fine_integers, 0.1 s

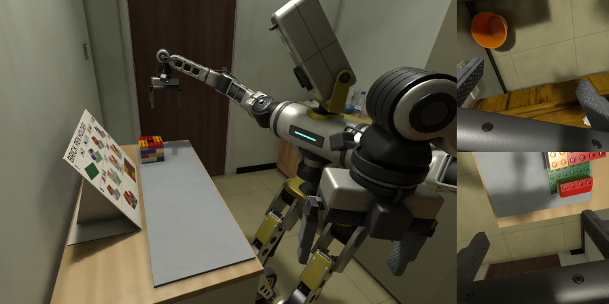R 249 -662 1025, 0 0 -100, 97 -22 0, 110. L 400 300 1075, 0 0 -100, -75 66 0, 110. Base. Camera 677 380 1331, -55 -71 -43, -81 59 6
24921,-66246,102530,-24557,-19572,-42,11000,39959,29967,107528,12846,-28619,-19,11000,0,0,0

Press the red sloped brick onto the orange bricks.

done
